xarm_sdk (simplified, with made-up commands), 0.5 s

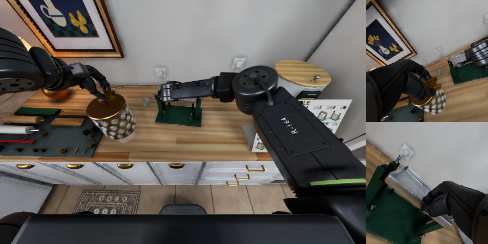R 648 31 198, 21 -9 -97, 95 -20 22, 0, tips 14 35 104, 21 43 106, 5 44 105, -9 36 47, -18 35 43. L 428 239 420, 17 -17 -97, -97 -21 -14, 22, tips 12 -22 104, 19 -56 105, 5 -56 105, -9 -36 47, -18 -35 43. Base. Head 0 52. Camera 130 2 659, 61 0 -79, 0 -100 0
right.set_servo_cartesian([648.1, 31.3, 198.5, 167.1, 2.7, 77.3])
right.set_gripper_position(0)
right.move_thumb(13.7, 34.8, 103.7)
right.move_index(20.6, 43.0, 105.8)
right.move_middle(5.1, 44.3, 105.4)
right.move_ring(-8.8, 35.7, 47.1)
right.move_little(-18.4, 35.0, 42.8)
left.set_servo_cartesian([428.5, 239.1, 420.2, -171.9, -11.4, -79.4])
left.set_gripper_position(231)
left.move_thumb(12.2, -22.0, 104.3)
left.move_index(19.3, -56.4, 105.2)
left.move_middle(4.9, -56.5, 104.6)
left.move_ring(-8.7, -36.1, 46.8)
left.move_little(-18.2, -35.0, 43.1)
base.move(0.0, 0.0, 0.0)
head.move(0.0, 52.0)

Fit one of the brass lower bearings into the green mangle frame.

right.set_servo_cartesian([647.9, 31.7, 147.2, 166.6, 2.7, 77.7])
right.move_thumb(22.7, 73.2, 76.5)
right.move_index(11.4, 16.9, 89.7)
right.move_middle(3.4, 22.3, 89.4)
right.move_ring(-8.6, 35.5, 46.9)
right.move_little(-18.0, 35.0, 42.8)
left.set_servo_cartesian([428.1, 239.3, 420.5, -171.9, -11.5, -79.4])
left.set_gripper_position(78)
left.move_thumb(13.6, -36.2, 100.3)
left.move_index(18.5, -49.0, 103.3)
left.move_middle(4.8, -49.8, 102.0)
left.move_ring(-8.8, -36.2, 46.4)
left.move_little(-17.9, -35.0, 43.2)
